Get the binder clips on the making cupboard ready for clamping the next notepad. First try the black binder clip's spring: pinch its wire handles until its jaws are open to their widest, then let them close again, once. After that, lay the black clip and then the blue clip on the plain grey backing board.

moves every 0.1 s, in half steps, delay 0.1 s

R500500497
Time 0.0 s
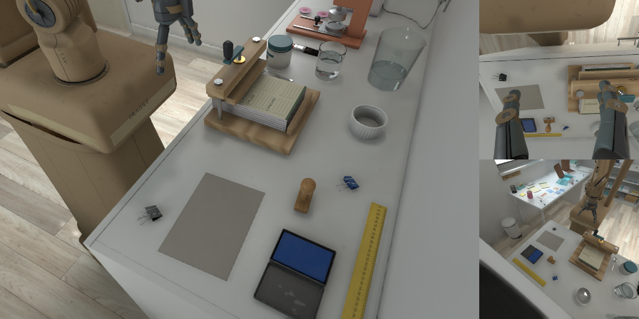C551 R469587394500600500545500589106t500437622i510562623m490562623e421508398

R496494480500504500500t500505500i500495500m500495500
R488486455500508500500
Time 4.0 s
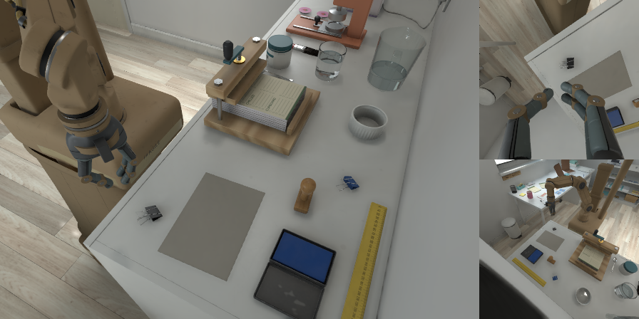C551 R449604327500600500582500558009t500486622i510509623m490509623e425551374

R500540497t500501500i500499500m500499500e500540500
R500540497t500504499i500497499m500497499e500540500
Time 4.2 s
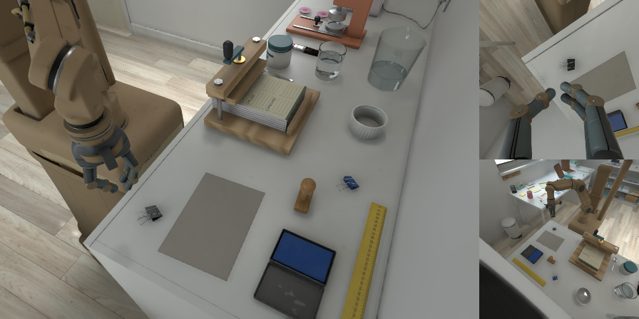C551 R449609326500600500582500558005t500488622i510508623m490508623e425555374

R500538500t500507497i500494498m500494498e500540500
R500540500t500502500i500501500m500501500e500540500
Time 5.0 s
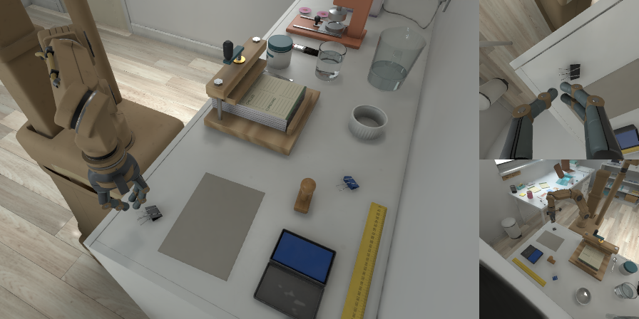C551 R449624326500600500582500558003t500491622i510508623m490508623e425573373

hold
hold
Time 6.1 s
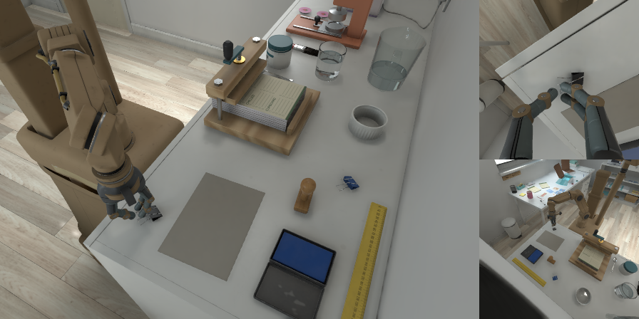C551 R449634327500600501581499559003t500491622i510508623m490508623e425573374

R500514500
R500518500
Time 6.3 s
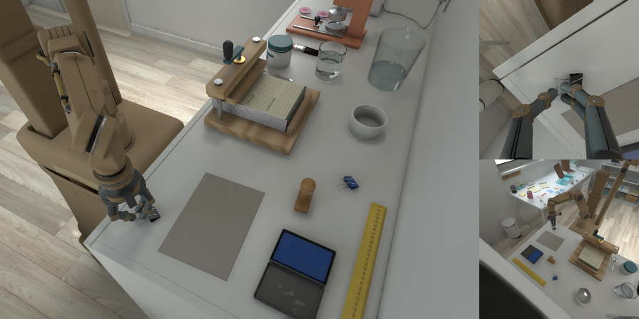C551 R450635327501600500581499559003t500491622i510508623m490508623e425573374

R500522497
R499524496t500504499i500501501m500501501
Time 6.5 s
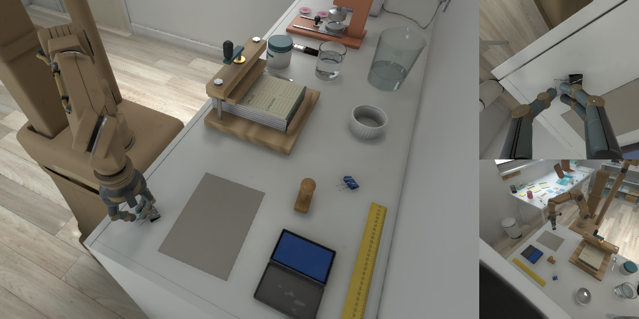C551 R450635328501600500581499559003t500489623i510507622m490507622e425573374

R499524496t500508497i500499500m500499500
R500526497
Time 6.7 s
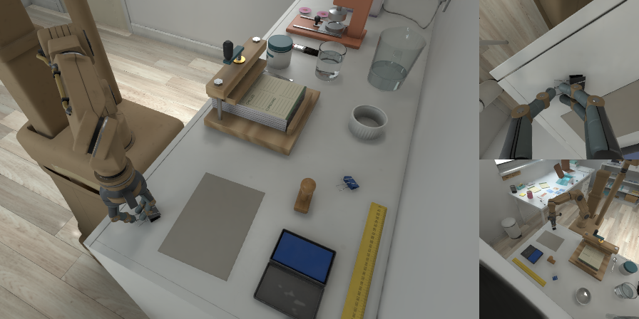C551 R450636327501600500581499559004t500488623i510506621m490506621e425573374

R500526497
R499522496m500500501
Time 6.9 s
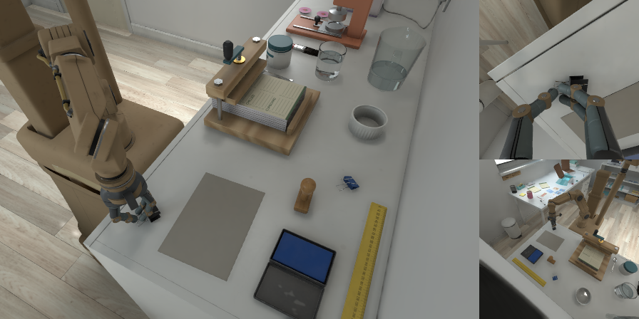C551 R450637328501600500581499559000t500493621i510505620m490505620e425573374

R500522497t500504499i500500502m500500502
Rt500504499
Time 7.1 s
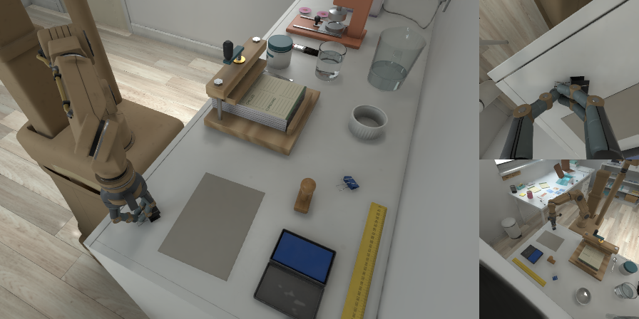C551 R449638327501600500581500559000t500494620i510503619m490503619e425573374

R500522497501500502500t500505498i500499501m500499501
Rt500506498
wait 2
R502514499
R502506499
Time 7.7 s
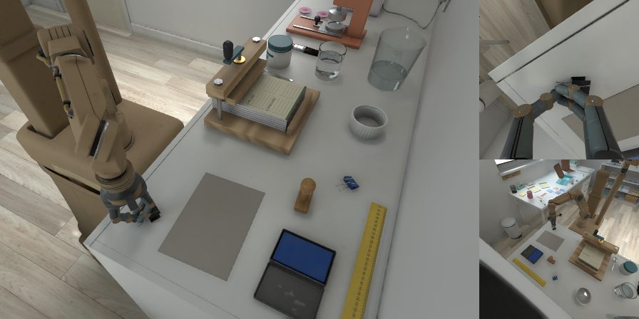C551 R449638327500600499581500559000t500495620i510502619m490502619e425573374

R502500499
R502494499t500504498
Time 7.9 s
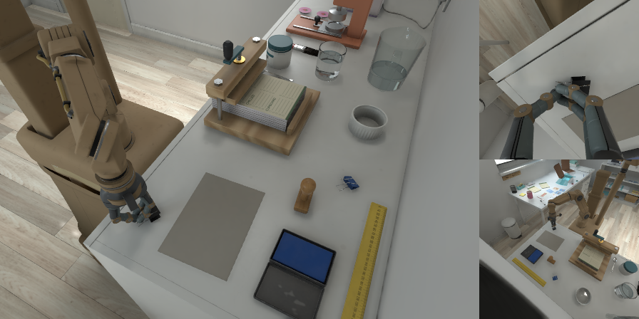C551 R449637327500600500581500559000t500495620i510502619m490502619e425573374

R503492500t500502499i500501501m500501501
R502488499502502499500i500501501m500501501
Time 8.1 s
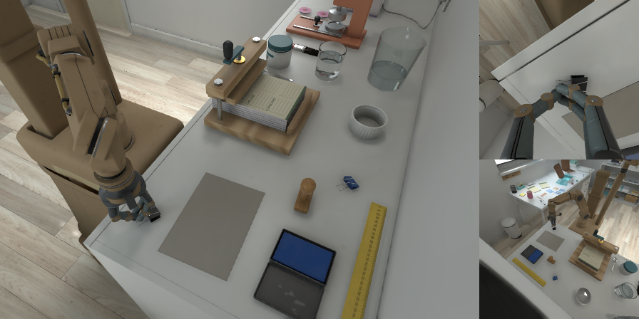C551 R449636327500600500581500559000t500497619i510503620m490503620e425573374

R502476499503512497500t500494502i500506502m500506502
R503464500506526495500t500483503i500516503m500516503
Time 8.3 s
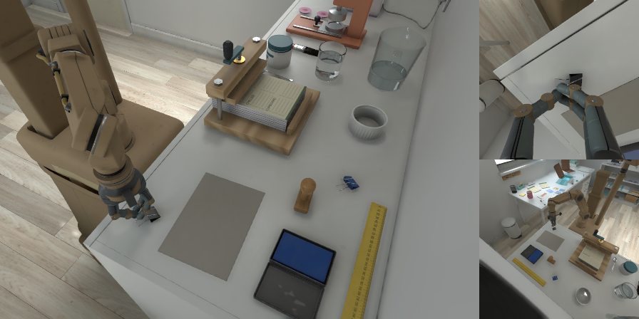C551 R449634327501600500581499559000t500497619i510504621m490504621e425573374

R504468502508546491500t500479503i500522502m500522502
R504482502512562490500t500480501i500519501m500519501
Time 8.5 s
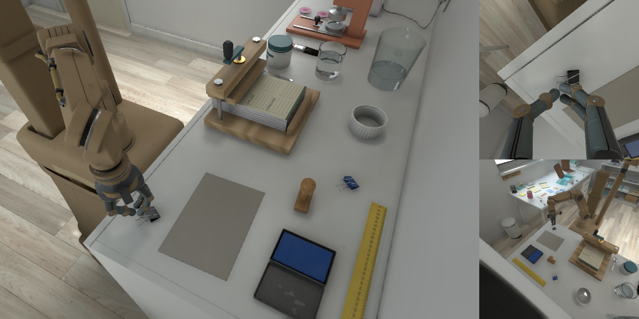C551 R450630328503600502586497551004t500491621i510509622m490509622e425573374

R504492502516570488500
R504498502519574489500
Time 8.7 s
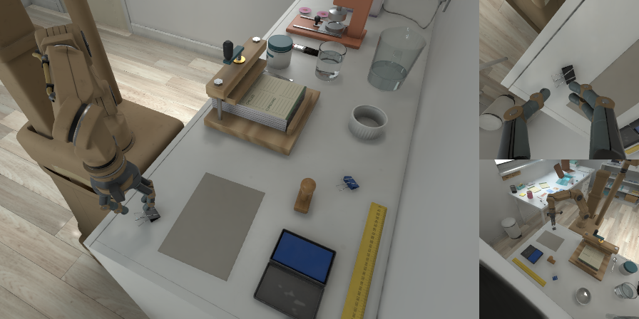C551 R450628328507600505595491529031t500477622i510523623m490523623e424573374

R505500503522574492500
R505502503525572492500
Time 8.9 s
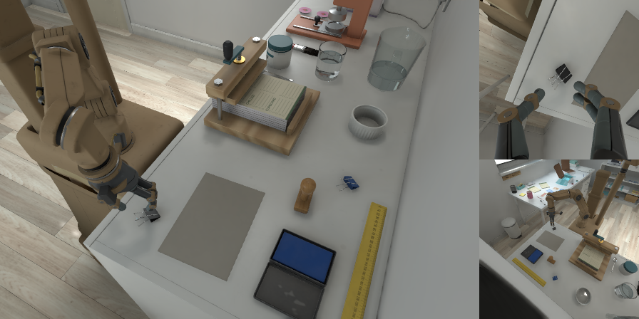C551 R451627329514599509599486500041t500472622i510528623m490528623e423573373

R505504503525568492500
R505506503523562496500
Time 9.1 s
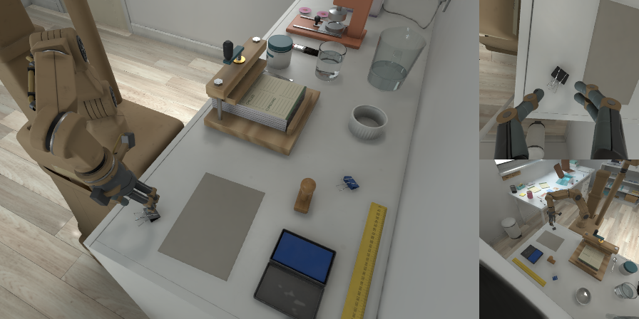C551 R452628329520597513595484472043t500471622i510528623m490528623e422574371

R505512503519546497500
R505518503513530499500
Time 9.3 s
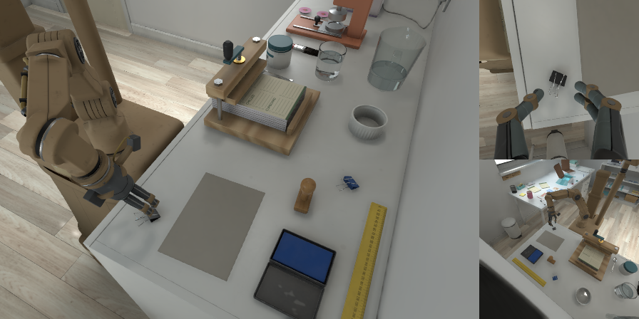C551 R452628330525595516585486448043t500471622i510528623m490528623e421574371

R503514500507516499500
R502508499504508499500
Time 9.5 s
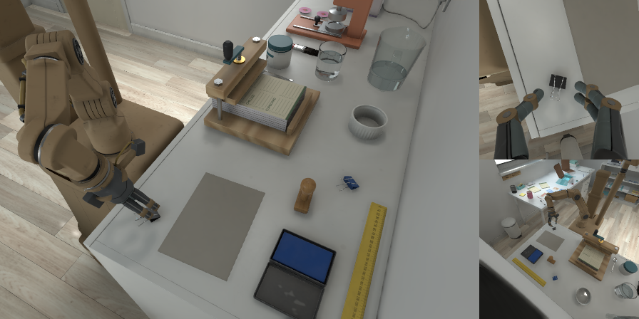C551 R453630330528594518578489438043t500471622i510528623m490528623e421574371

hold
R500502500
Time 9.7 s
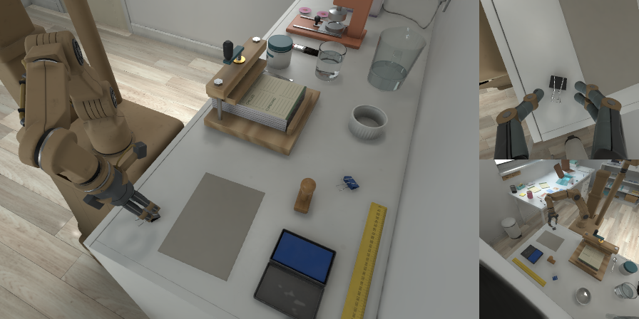C551 R453631330529594519575489435043t500471622i510528623m490528623e421574370

hold
hold
R503520500500502500500
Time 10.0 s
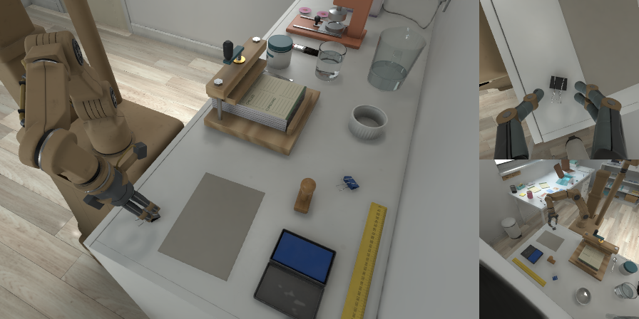C551 R453631330529594519575490435043t500471622i510528623m490528623e421574370

R505538503
R505538503
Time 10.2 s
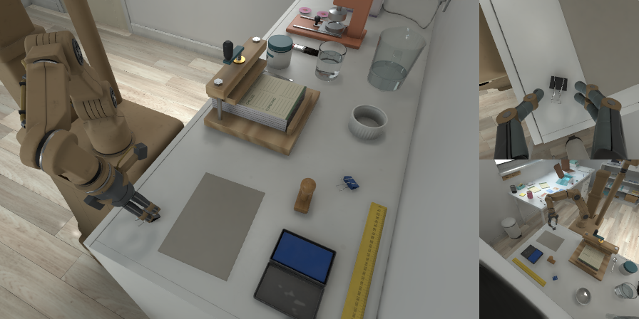C551 R453633330529594519575490434043t500471622i510528623m490528623e421574370

R504530502t500502500i500497500m500497500
R503520500t500508500i500495500m500495500
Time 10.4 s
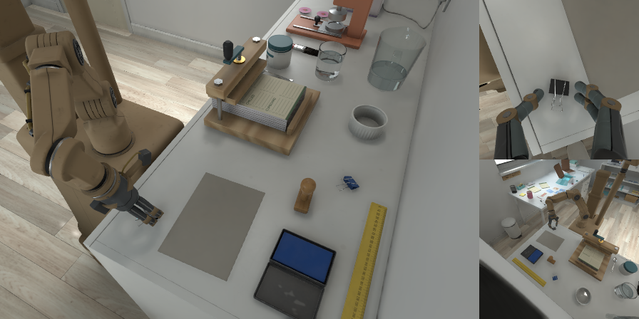C551 R454637331530594519575490434043t500471622i510528623m490528623e421574370

R503510500t500504500i500495500m500495500
Rt500504500i500495500m500495500
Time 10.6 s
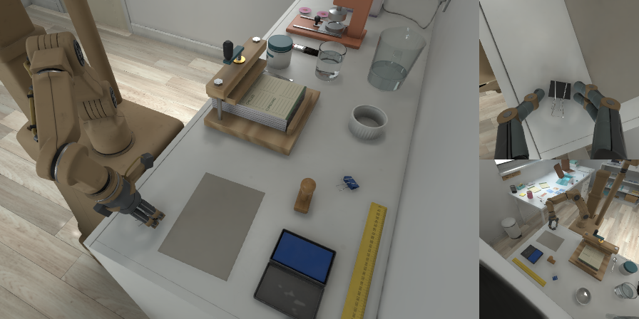C551 R454639331530594519575490434039t500473622i510526623m490526623e421575370

Rt500504500i500495500m500495500
Ri500495500m500495500
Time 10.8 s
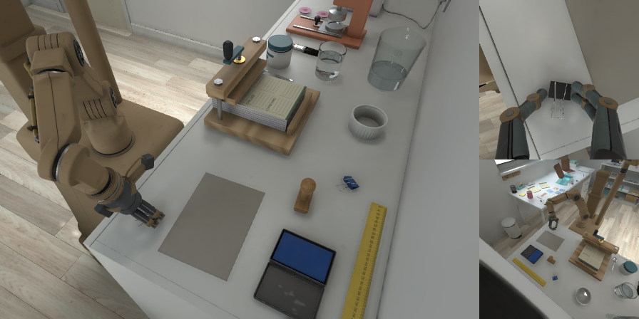C551 R454640331529594519575490434033t500476622i510524623m490524623e422575370

R500498497t500501500i500498500m500498500
R497486497t500504499i500497499m500496499
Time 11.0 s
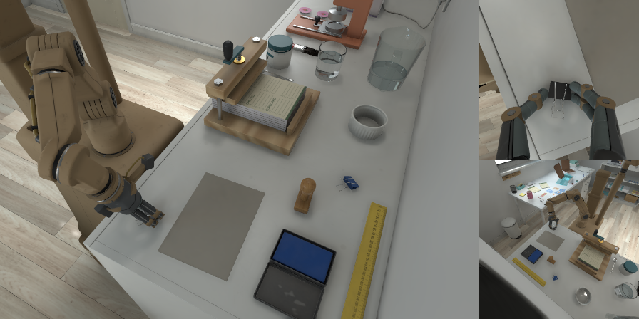C551 R454640331529594519575490434028t500478622i510521623m490521623e422575370

R497472497t500507498i500495498m500494498
R497462497
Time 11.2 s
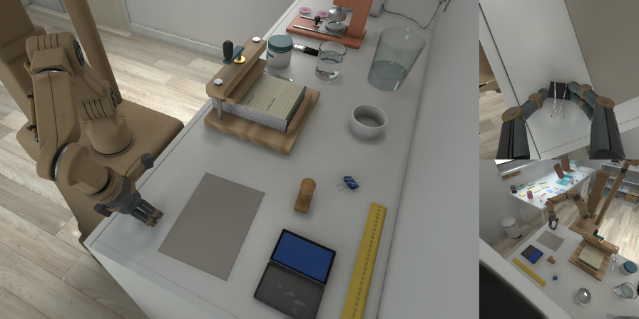C551 R454638331529594519575490434027t500478622i510519623m490521623e421574370

R496462495t500507498i500496499m500493498
R497476497i500497500m500492498
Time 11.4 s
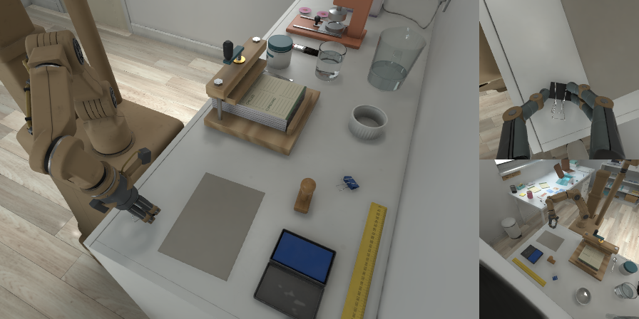C551 R453634331529594518575490434024t500480621i510516622m490520623e421574371

hold
Rm500491498
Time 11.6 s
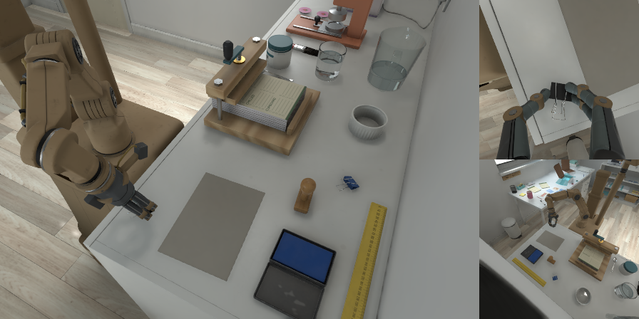C551 R453631331530594518575489434022t500481621i510514621m490520623e421574371

Rt500505499m500492498
Rm500493498
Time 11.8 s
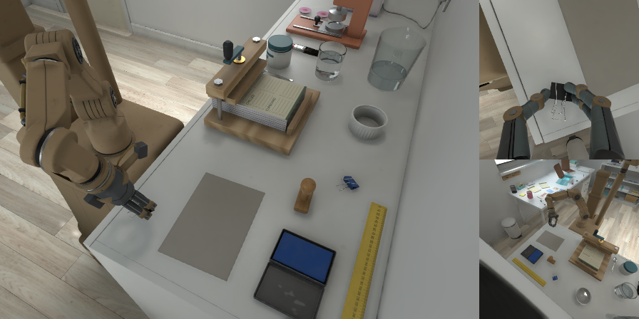C551 R453631331530594518575489434021t500481621i510513622m490520623e421574371

Rt500504500i500501501m500494499
Rt500503500i500502501
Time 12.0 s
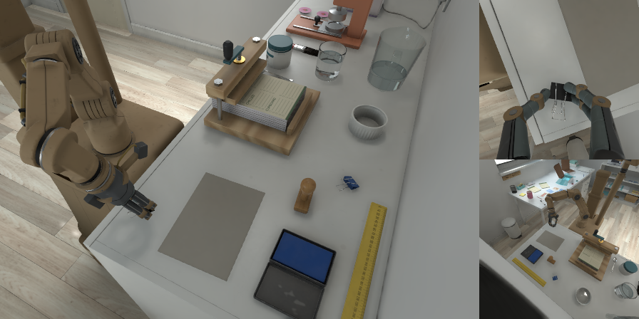C551 R453631331530594519575490434021t500481621i510513622m490520623e421574371

R502502496t500502499m500495499
Rt500501499i500502500m500496499
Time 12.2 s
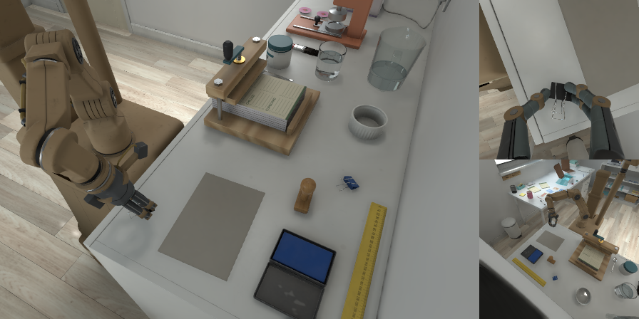C551 R453631331530594519575490434022t500481622i510514622m490521623e421574371

Ri500502500
Rt500501500i500502500m500497499
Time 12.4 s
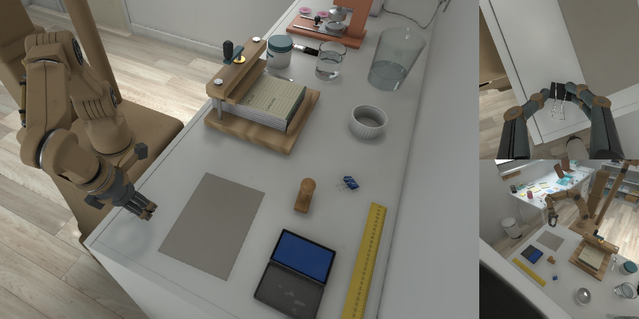C551 R453631330530594519575490434023t500480622i510515622m490520623e421574370

Rt500502500i500501500m500496499
R513498494500508500500t500504499i500499500m500494499
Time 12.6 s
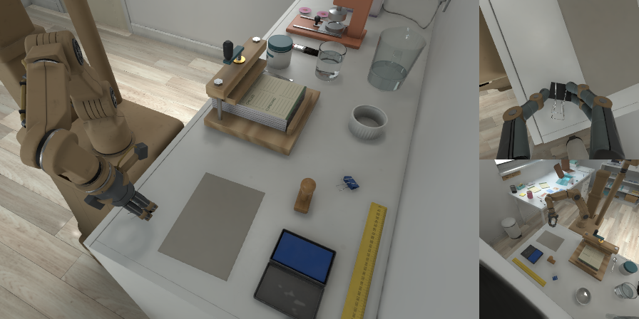C551 R453631330530594519575490434024t500480622i510516622m490520623e421574370

R539494484498520501500t500505499
R564494473500530503500
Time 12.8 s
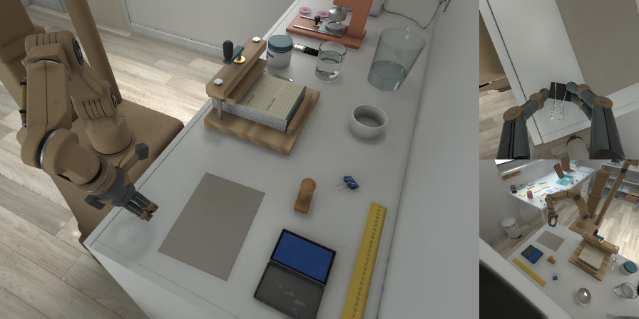C551 R454631330530594518573489432024t500480622i510516622m490520623e421574370

R583498468498540501500t500504499m500495499
R590504464499544498500t500502499i500501500m500496499
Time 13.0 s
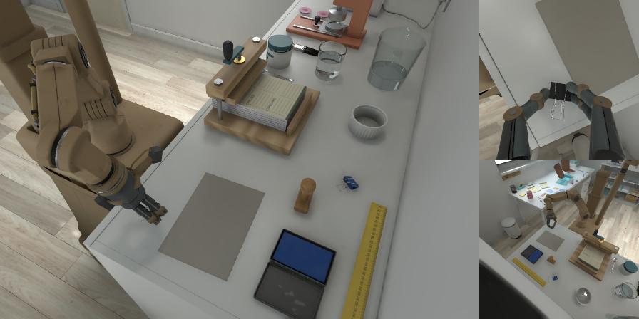C551 R461630327530594514565490425023t500481622i510516622m490520623e424576368

R589508465500542497500t500501500
R577516470500538497500i500502500m500497499
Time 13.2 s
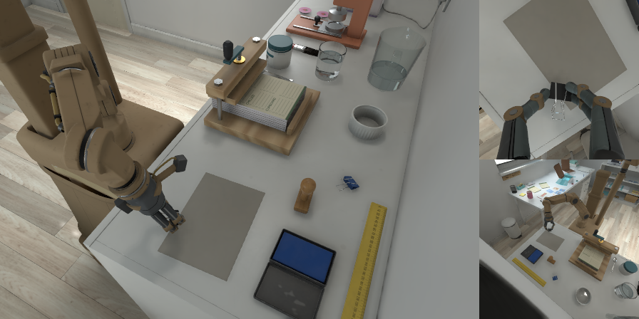C551 R471631323532594509552490415023t500480622i510516622m490520623e429579366

R563526477499528496500
R542532485499518496500
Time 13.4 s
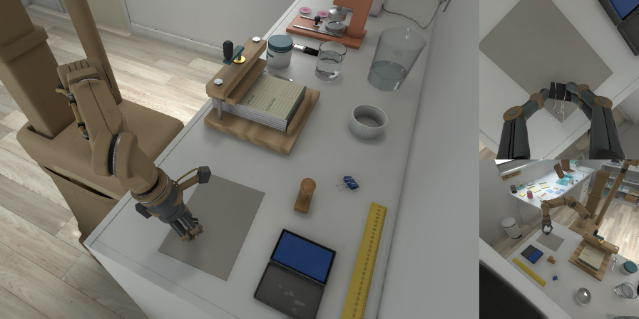C551 R479632320533594505539491408024t500480622i510516622m490520623e434584363

R521534490
R507526496t500503499i500499500m500496499
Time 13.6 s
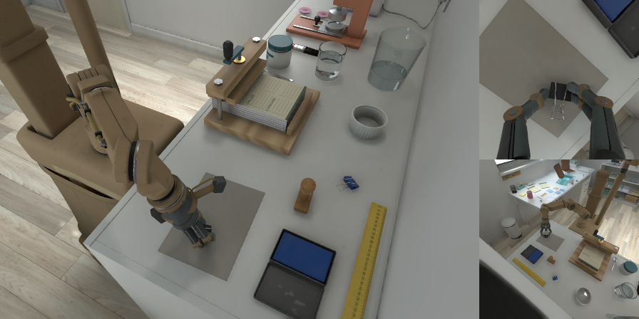C551 R484636318534594502532490406025t500480622i510517622m490520623e436586362

hold
hold
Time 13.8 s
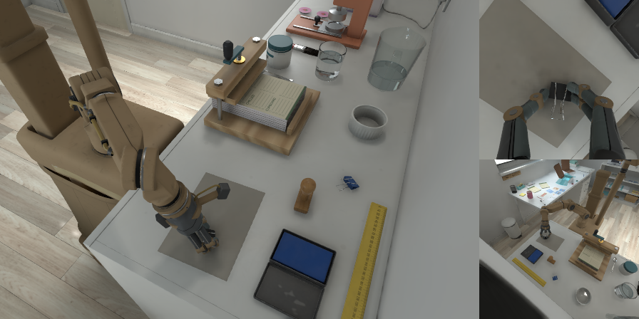C551 R485639318535594502532490406025t500480622i510517622m490520623e437587362

hold
Rm500497499
Rt500501500m500499500
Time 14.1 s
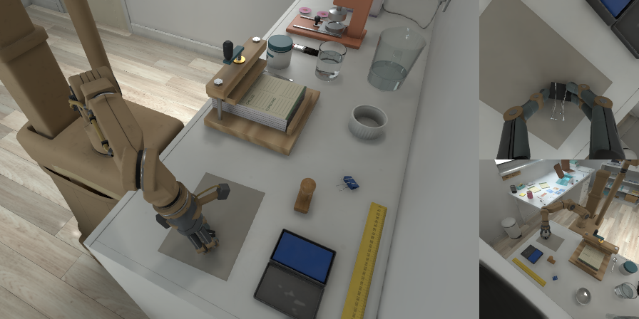C551 R485639318535594501532490406024t500480622i510516622m490520623e436587362

Rt500499500i500501500m500501500
Rt500498500i500502500m500501500
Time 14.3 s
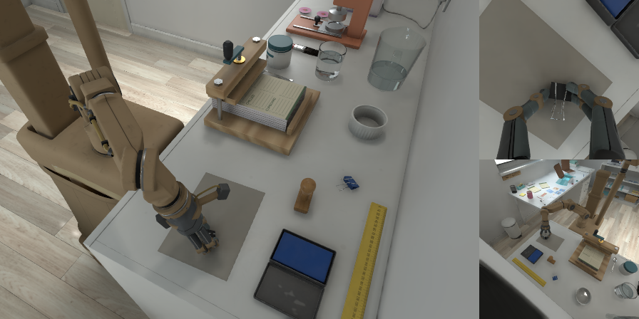C551 R485639318535594501532490406024t500480622i510516622m490521623e436587362

Rt500498500i500503500m500502500
Rt500497500i500503500m500503500
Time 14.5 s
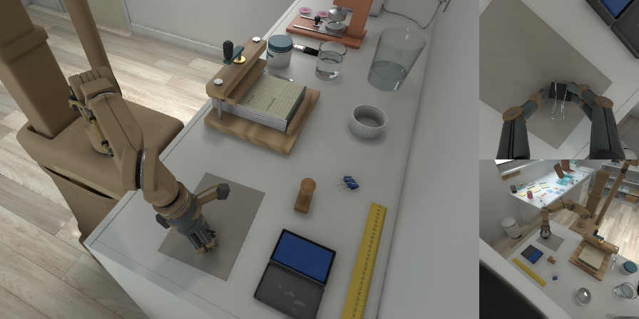C551 R485639318535594501532490406027t500478622i510517622m490521623e436587362

Rt500496500i500505500m500504500
Ri500505500
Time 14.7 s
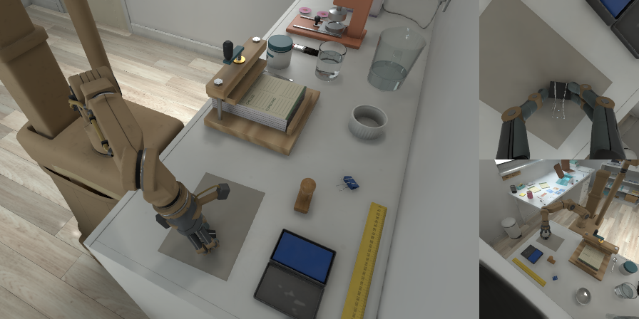C551 R485639318535594501532490406030t500477622i510519622m490523623e436587362

hold
hold
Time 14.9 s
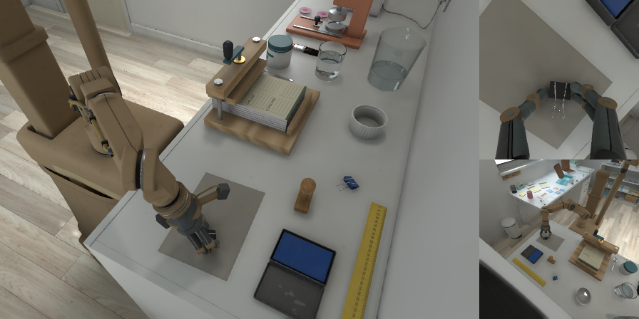C551 R485639318535594501532490406035t500475622i510523622m490525624e436587362

R502496499t500497500i500503501m500502500
R500472500500502500500t500496500i500504501m500503500
R505444503499502498500
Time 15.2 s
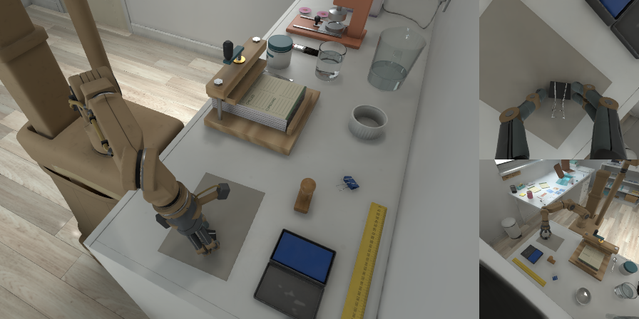C551 R485639318535594501532490406036t500474622i510524623m490526624e437587362

R526428515498506491500i500503500
R549426526497510487500
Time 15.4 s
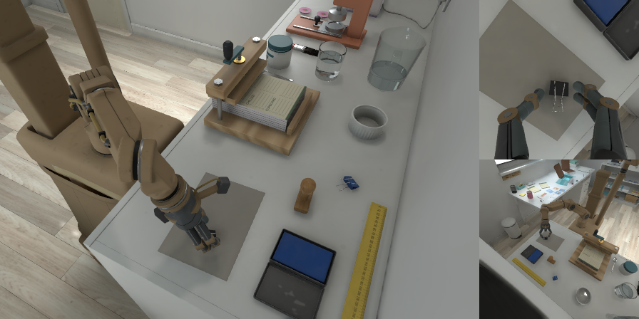C551 R486633319535594501531489405041t500472622i510526623m490527623e437587362

R570436535497512481500
R584448538496512477500
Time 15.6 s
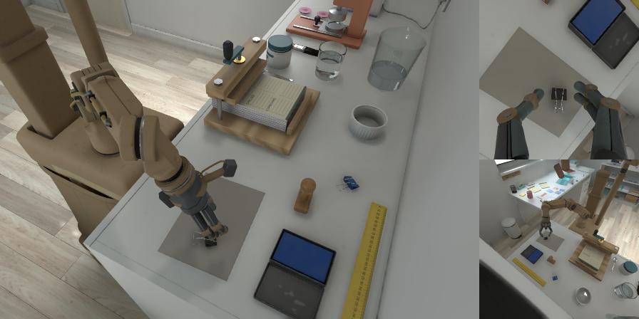C551 R491624321540592498527486405042t500471622i510528623m490528623e438586364

R592462542496514474500
R599476544496516471500
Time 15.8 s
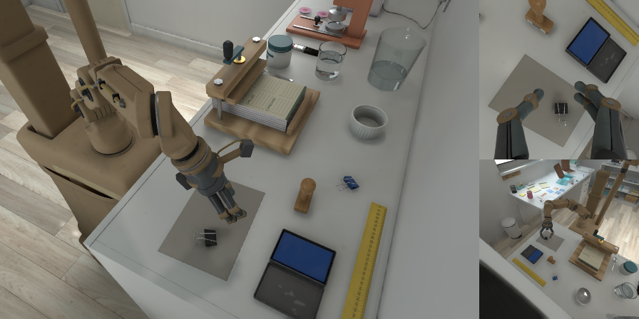C551 R500618326547588494521483404043t500471622i510528623m490528623e440585367

R600486545496514471500
R600496545496514471500
